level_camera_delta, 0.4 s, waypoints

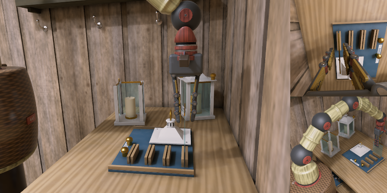R 113 208 647, -1 100 0, -98 0 18, 26. Base. Camera 365, -1 22 97, 100 4 0

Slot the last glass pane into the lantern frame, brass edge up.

R499515500500500500475 B500500500
